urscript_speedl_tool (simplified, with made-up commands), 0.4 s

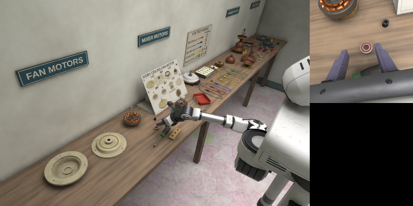R 78 838 996, -58 69 43, 59 0 80, 50. Base. Camera 919, 3 57 82, 100 -5 0

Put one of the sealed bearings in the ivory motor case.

speedl(in_tool([-0.005, 0.000, 0.052, -0.13, 0.06, 0.13]), a=5)
rq_move(138)
set_base([0.000, 0.000, 0.000])
